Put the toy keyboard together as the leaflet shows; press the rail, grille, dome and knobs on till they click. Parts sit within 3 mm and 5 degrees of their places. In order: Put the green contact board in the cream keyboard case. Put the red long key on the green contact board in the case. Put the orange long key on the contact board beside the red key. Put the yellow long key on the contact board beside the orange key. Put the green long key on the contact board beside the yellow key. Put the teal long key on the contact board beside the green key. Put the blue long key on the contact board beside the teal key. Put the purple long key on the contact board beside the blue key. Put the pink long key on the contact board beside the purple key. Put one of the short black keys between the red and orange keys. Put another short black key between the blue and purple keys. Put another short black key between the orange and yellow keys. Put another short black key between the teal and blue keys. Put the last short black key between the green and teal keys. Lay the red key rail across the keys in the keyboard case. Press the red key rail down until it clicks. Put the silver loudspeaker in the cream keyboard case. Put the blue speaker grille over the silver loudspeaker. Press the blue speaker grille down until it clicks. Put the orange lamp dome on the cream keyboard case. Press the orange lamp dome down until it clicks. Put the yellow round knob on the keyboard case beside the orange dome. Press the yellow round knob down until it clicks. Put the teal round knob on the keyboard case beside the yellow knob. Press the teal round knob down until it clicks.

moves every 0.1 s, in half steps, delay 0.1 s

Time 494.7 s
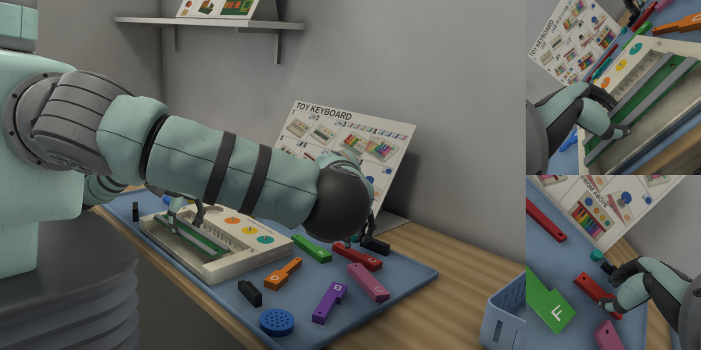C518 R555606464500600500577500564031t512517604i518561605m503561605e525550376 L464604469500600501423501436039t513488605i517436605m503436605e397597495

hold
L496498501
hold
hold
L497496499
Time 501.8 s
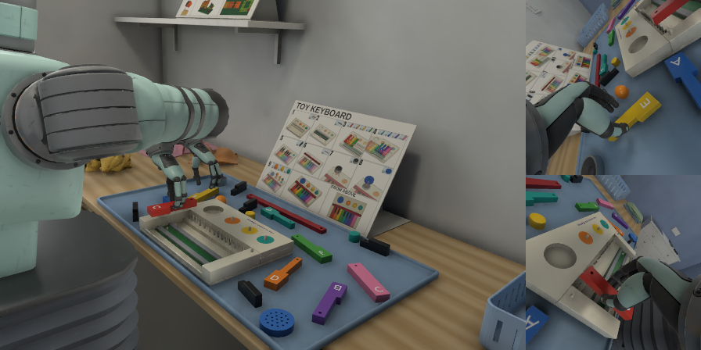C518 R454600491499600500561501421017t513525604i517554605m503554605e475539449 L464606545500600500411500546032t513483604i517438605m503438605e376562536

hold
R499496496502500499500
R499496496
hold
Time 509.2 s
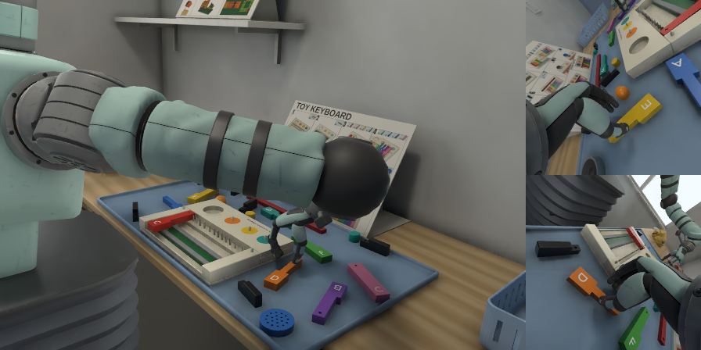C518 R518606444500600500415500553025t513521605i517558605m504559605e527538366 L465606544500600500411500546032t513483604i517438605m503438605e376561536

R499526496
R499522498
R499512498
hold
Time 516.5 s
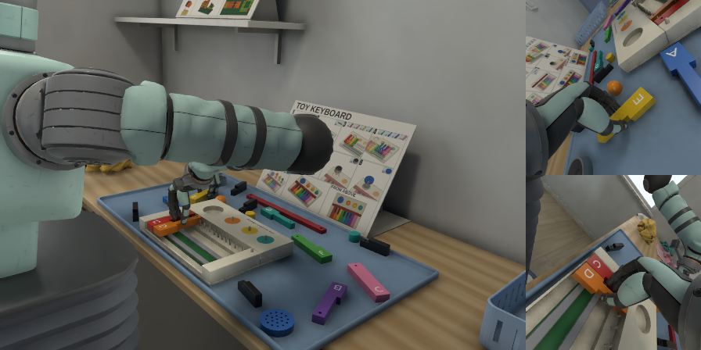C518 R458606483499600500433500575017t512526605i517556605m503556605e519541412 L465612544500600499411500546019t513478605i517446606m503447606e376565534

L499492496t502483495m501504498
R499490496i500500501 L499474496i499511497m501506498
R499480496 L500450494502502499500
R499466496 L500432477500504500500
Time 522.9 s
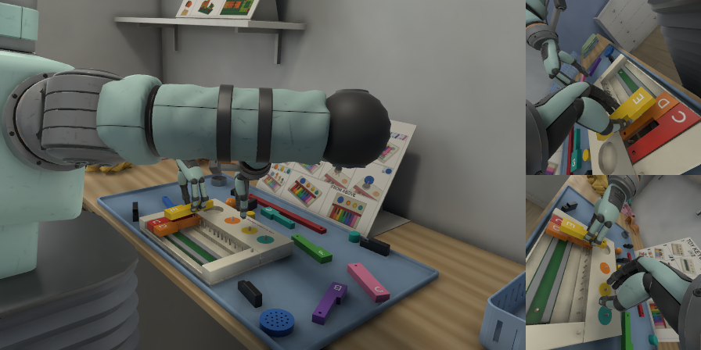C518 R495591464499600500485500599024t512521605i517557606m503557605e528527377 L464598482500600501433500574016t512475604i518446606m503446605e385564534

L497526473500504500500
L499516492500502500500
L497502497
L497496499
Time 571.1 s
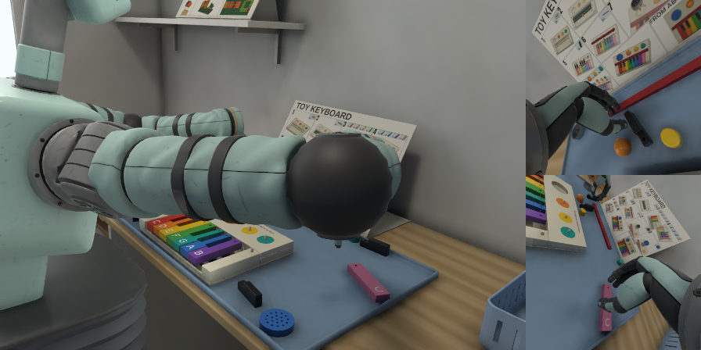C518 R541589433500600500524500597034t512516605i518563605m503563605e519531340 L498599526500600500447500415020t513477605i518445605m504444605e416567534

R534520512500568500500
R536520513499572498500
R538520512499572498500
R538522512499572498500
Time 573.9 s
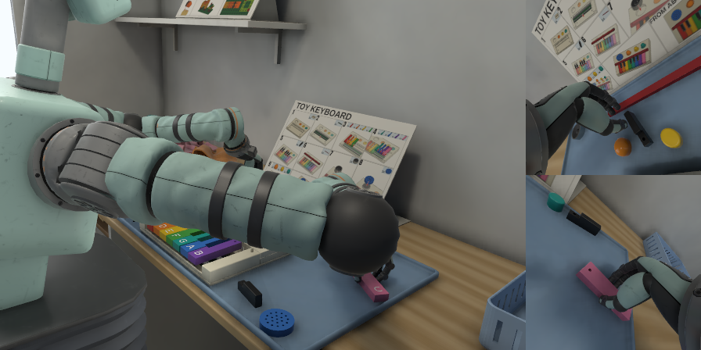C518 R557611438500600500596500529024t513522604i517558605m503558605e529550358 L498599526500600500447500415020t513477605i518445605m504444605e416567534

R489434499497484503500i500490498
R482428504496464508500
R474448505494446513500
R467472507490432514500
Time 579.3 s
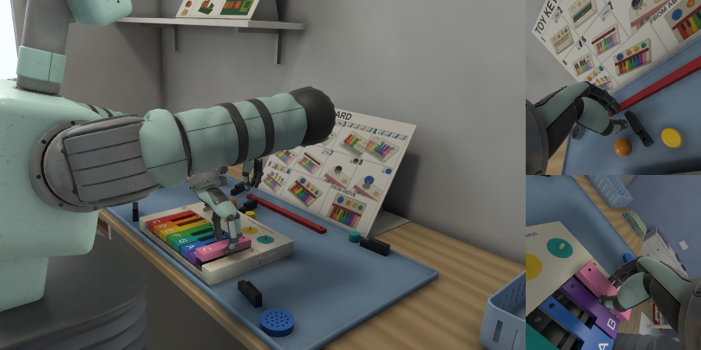C518 R487603449500600499567500426024t514521604i518558605m504557605e520532423 L497599526500600500447500415020t513477605i518445605m504444605e416568534

R497504499
R497508499
R499508498
hold
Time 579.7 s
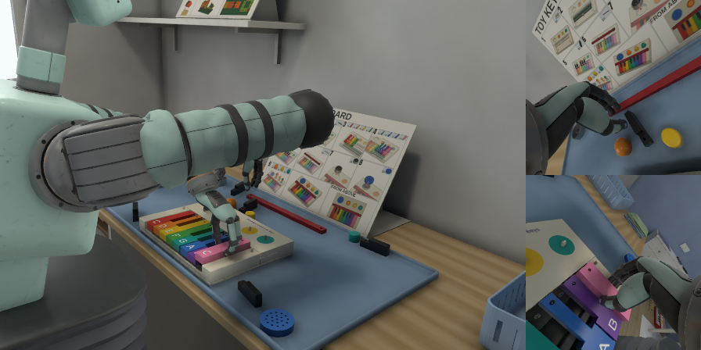C518 R487605449500600499569499428024t514521604i518558605m504557605e520534423 L497599526500600500447500415020t513477605i518445605m504444605e416568534

hold
Rt500516496
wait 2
Lt499503500i499495501m500503498
Lt499513501i498484502m500513488
Lt499525501i496473501m501520472
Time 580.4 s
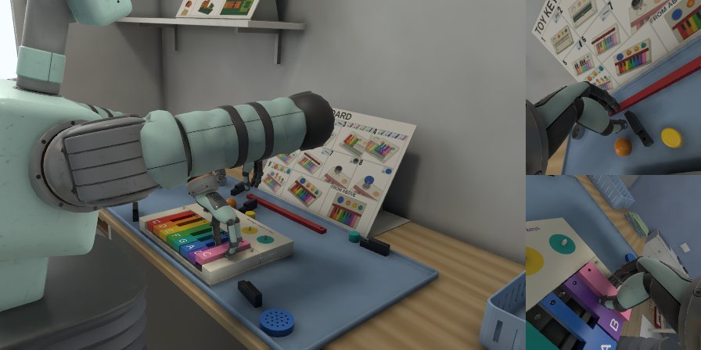C518 R487605449500600499569499428024t514521604i518557605m504557605e520534423 L498599526500600500447500415020t513477605i518445605m504444605e416568534

Lt500529499i495472498m501515467
Lt500523497i496480496m501506470
Lt501513497m501501483
Lm501500492
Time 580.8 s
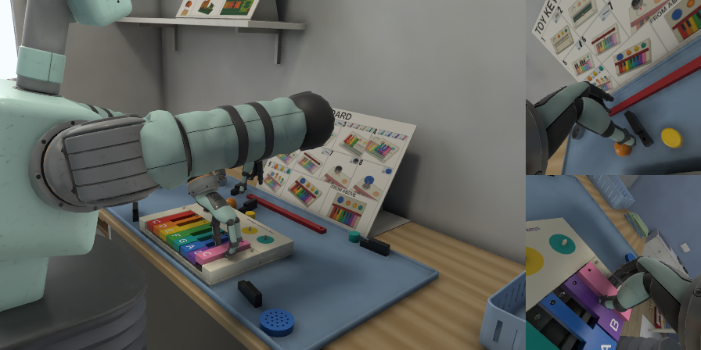C518 R487605449500600499569499428024t514521604i518557605m504557605e520534423 L497599526500600500447500415053t512505605i513415605m505464571e416568534

Lm500500497
Lm500500498
L499498498t500497501i500503501
L499510498t500492501i500509501
R500500500500502500500t499512497i500493498m500495498 L497522497t500489501i500512501
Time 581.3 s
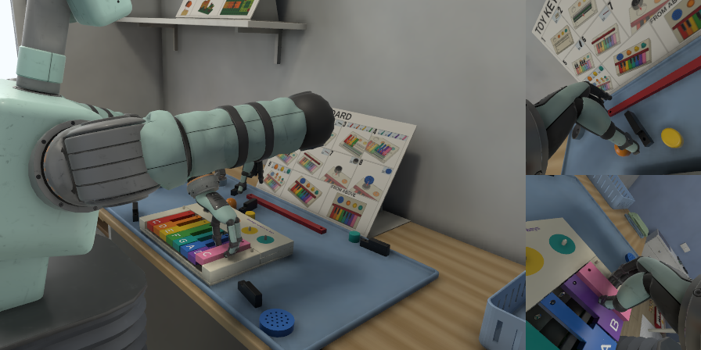C518 R487605449500600499569499428024t514521604i518557605m504557605e520534423 L498599526500600500447500415060t513510603i513413604m505463563e416568534

Rt500504499i500498499m500498499 L497524499t500488500i500510500
Rt500499500i500501500m500501500 L499522498t499497501i500499500
R499500498t501499500i500501500m500501500 L499512498t499499500i500495499
Rt500498500i500502500m500502500 Lt500498500i500501499
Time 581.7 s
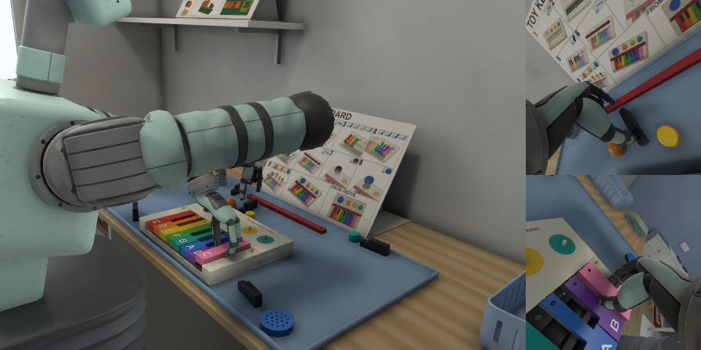C518 R487605449500600499568499427026t514520604i518558605m503558605e520534423 L497605526500600500447500415042t513498605i513424606m505464562e415571533

Rt500498500i500503500m500503500 Lt500494500i500505500
Rt500496500i500504500m500504500 Lt501488500i501511500m500500497
R499492498t500496500i500504500m500504500 Lt500500499i500495499m500499500
R499484498t500495500m500504500 Lt500502500i500499499m500500501
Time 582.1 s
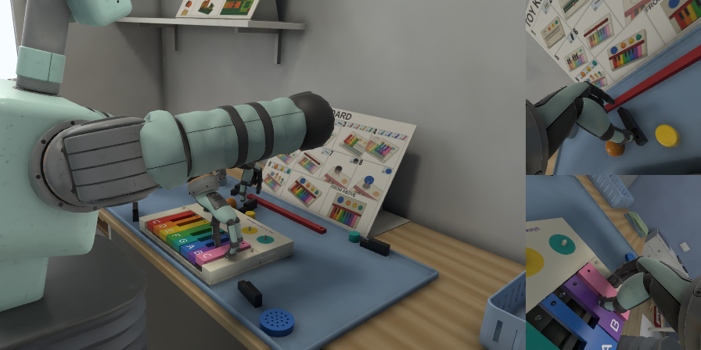C518 R487605449500600499568499427030t514518604i518561605m503560605e520534423 L497605526500600500447500415037t513495605i513426606m505463562e415571533

R502474493t500498500i500501500m500502500 Lt500498500i500501500m500500501
R507468485500502500500 Lt500502500i500499499m500500501
R518474460500510500500t499501500i499499500m500499500 Lt500499500i500500499
R531482437500516500500 Lt500503499i500499499
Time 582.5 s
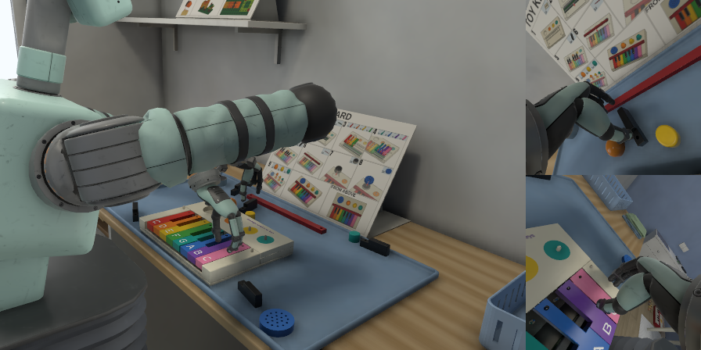C518 R488601447500600499568499427037t514515604i518564605m503564605e520530421 L497605526500600500447500415035t513493605i513426606m505463562e415571533

R540490425500516500500 Lt500502500
R543496420500518500500 Lt500502500
R541500421500518500500
R536504431500516500500
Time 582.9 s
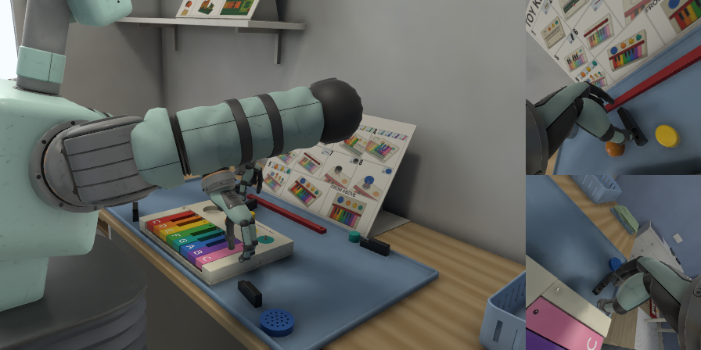C518 R496599432500600500558500419035t513515604i518563605m503563605e528527405 L498605526500600500447500415039t513496605i513425605m505463563e415571533

R524510452500512500500
R512516473
R505510490499502498500
hold
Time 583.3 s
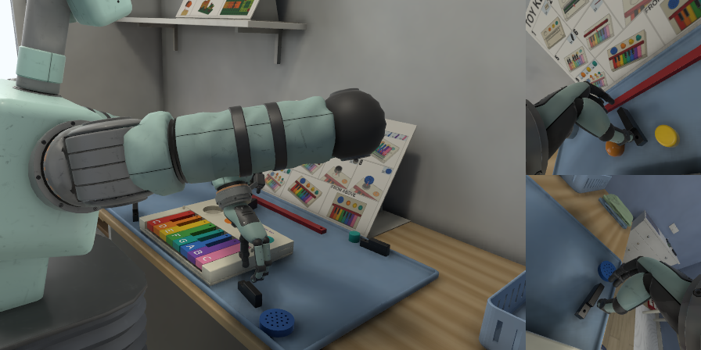C518 R502601421499600500551501414035t513515604i517563605m503563605e531529391 L498605526500600500447500415039t513496605i513425605m505463563e415571533

hold
hold
L497506499500498500500
L497516499
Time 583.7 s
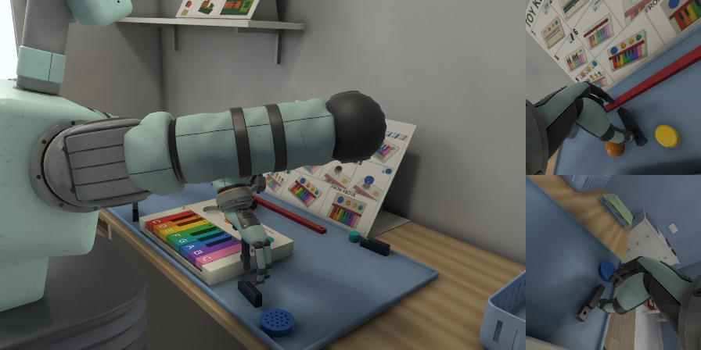C518 R502602421500600500551500414035t513515604i517563605m503563605e531529391 L498605526500600500447500415039t513496605i513425605m505463563e415571533

L497518499
L497516499t500498500i500504500
L497508499t500496500i500506500
Li500506500
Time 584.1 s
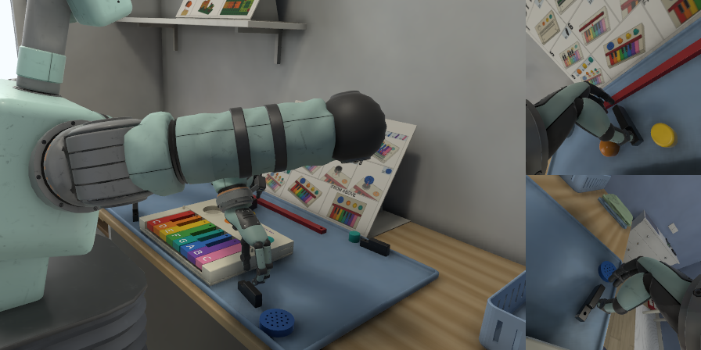C518 R502602421500600500551500414035t513515604i517563605m503563605e531529391 L497609526500600500447500415039t513496605i513426605m505463563e415573532

L497498499t500496500i500506500
Lt500497500i500505500
Lt500497500i500505500
Lt500501500i500500501
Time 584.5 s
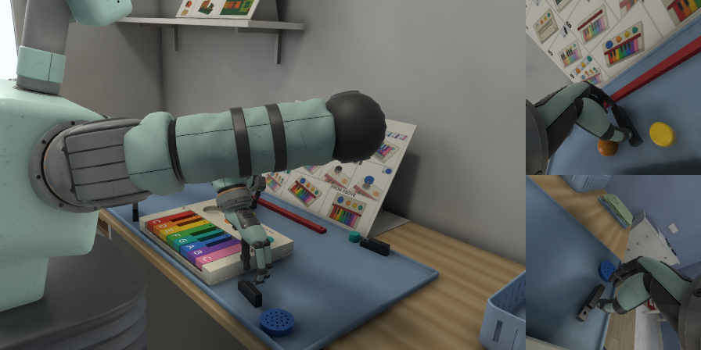C518 R502602421500600500551500414035t513515604i517563605m503563605e531529391 L497610526500600500447500415031t513492605i513433605m505463563e415573532

Lt500495500i500506500m500500499
Lt501488499i501512498m500500497
Lt501483498i501516497
L497494499m500500497
L497476499t501481498i502516497m500500497
L497454499498502501500
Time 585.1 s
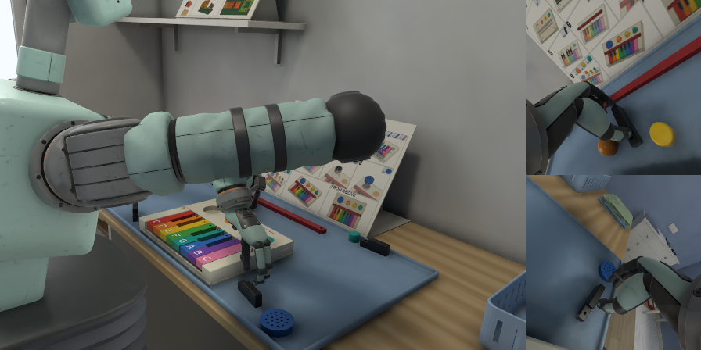C518 R502602421500600500551500414035t513515604i517563605m503563605e531529391 L497610526500600500447500415029t513491605i512435605m505463560e415573532

L494434494495514504500m500500497
L487424487492530507500
L481444481487548513500
L475470477484562516500i501517497m500500498
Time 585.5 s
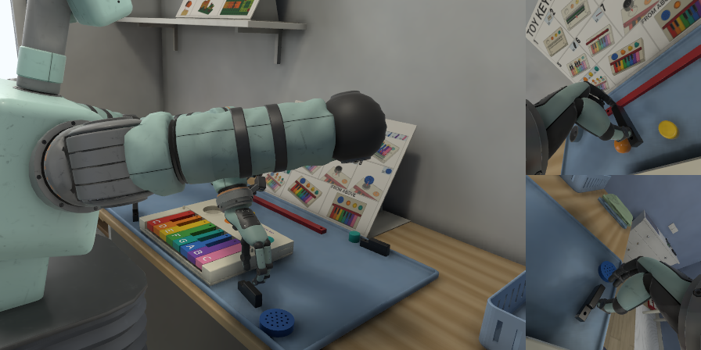C518 R502602421500600500551500414035t513515604i517563605m503563605e531529391 L496597524497600497438496422029t513491605i513435605m505463556e414567535

L475486475485568518500
L475490475488570521500
L475492470491570522500t501483497m500500498
L475492469492570520500
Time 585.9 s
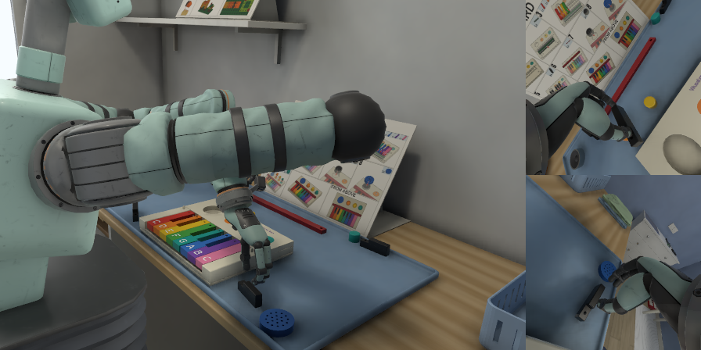C518 R502602421500600500551500414035t513515604i517563605m503563605e531529391 L490593519480598492410479461029t513490605i513435605m505463555e410565538

L473490469496572518500e511502494
L473492469499572517500e514504491
Re501510497 L472494467503572514500e515502493
L470494468503572509500e511502494
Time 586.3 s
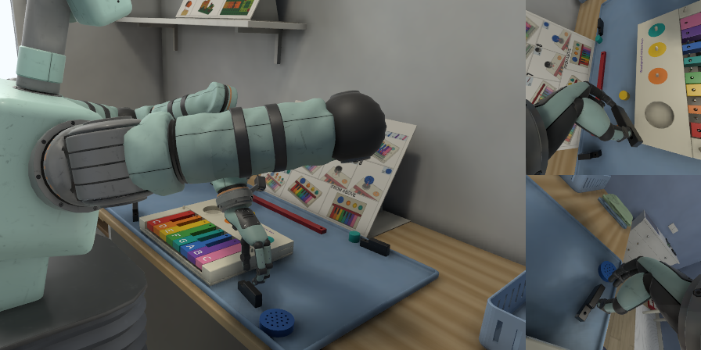C518 R502602421500600500551500414035t513515604i517563605m503563605e531529391 L484592513465594505407465514029t513490604i513435605m505463553e412564537

L468496469503574508500e509506495
L468496469501574504500e506510494
L468498467498572501500e502516493
L466498469497572499500e500518494
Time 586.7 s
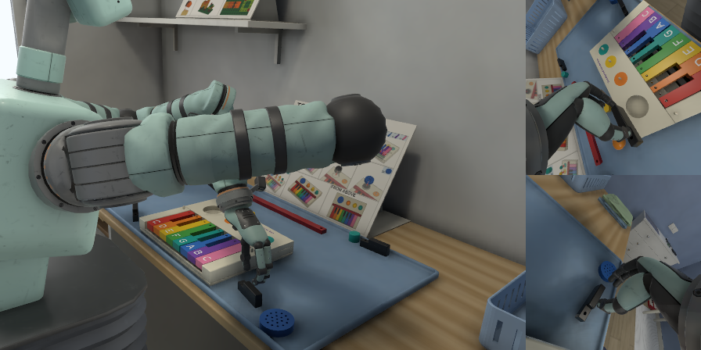C518 R502602421500600500551500414035t513515604i517563605m503563605e531530391 L479591507468592524427460555029t513490604i513435605m505463553e413566536

L467498471495572498500e498520494
L467500471490572497500e496520493
L468500473487572498500e496520493
L466502474485572499500e497520492
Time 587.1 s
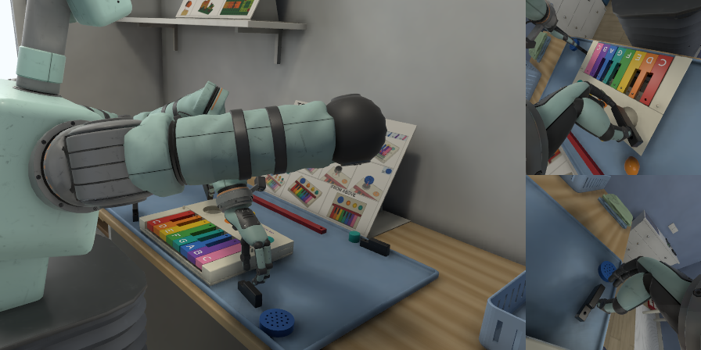C518 R502602421500600500551500414035t513515604i517563605m503563605e531530391 L472592500489593534472464589029t513490604i513435605m505463553e412569535

L468504473481570500500e500516494
L468504475478570503500e502500499
L471504476477568508500e504480507
L471504478476568510500e510462509
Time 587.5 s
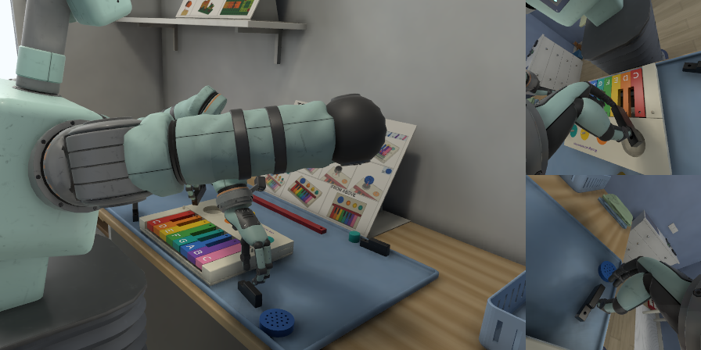C518 R502602421500600500551500414035t513515604i517563605m503563605e531530391 L465593494506597522524478594029t513490604i513435605m505463553e411572535

L473508477479566513500e518454509
L475512477482560515500e525454504
L482520483487544511500e521472499
L489524491492526507500
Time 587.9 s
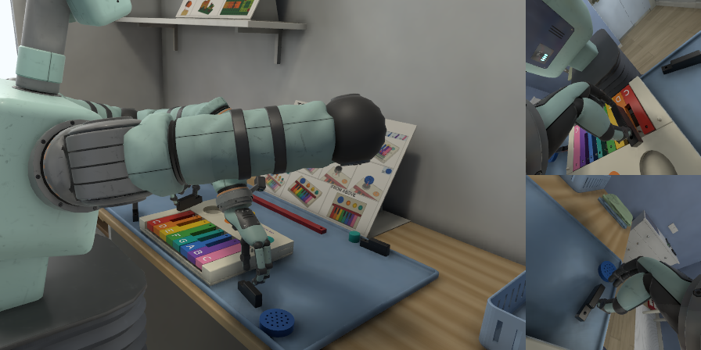C518 R502602421500600500551500414035t513515604i517563605m503563605e531530391 L459596489502600503568496573029t513490604i513435605m505463553e414563536

L494516496
L497504499500502500500
hold
hold
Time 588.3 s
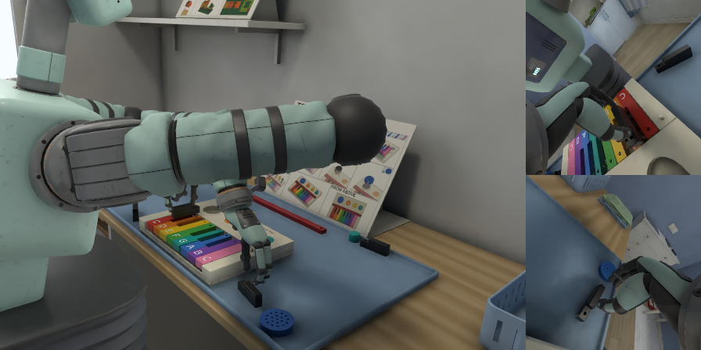C518 R502602421500600500551500414035t513515604i517563605m503563605e531530391 L458599488499600500576501565029t513490604i513435605m505463553e416563536

L496500499
L492504501502498499500
L494506500
L497508499
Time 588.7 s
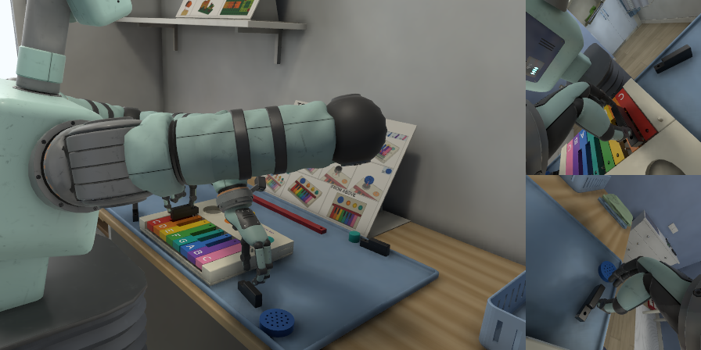C518 R502602421500600500551500414035t513515604i517563605m503563605e531530391 L457600488500600501576500566029t513490604i513435605m505463553e415564536

L497508499
L497508499
R497498499
Lt500483498m500499500
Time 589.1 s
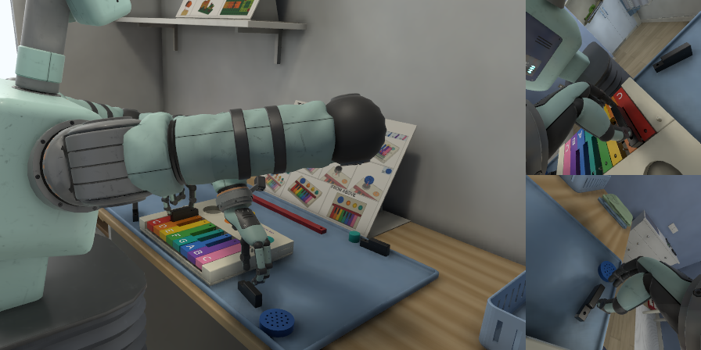C518 R502602421500600500551500414035t513515604i517563605m503563605e531530391 L457602488500600501575499566029t513491604i513435605m505463553e415565536

L500506500
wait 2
L500496500
L500488500
L497488499
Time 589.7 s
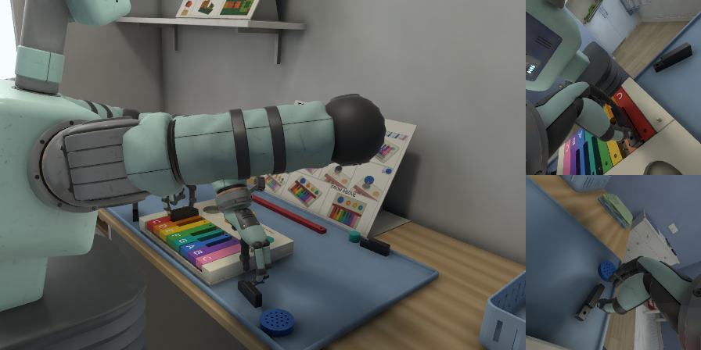C518 R502602421500600500551500414035t513515604i517563605m503563605e531530391 L457602488500600501575499566029t512491604i513435605m505462553e415565536

hold
hold
hold
L500498500503500503500
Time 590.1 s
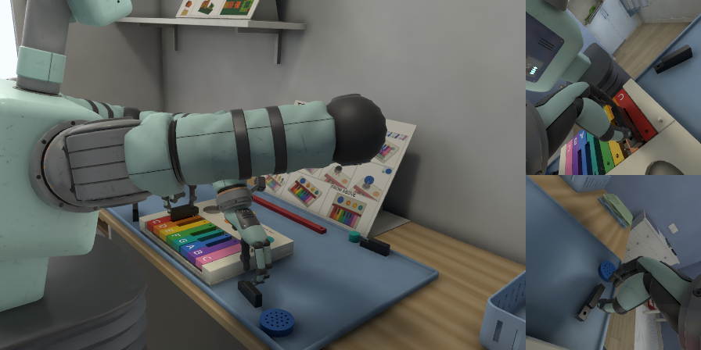C518 R502602421500600500551500414035t513515604i517563605m503563605e531530391 L457600488500600501576500566029t512491604i513435605m505462553e415563536

L500500500506498506500
L500502500504498505500
L497504499
L497506499
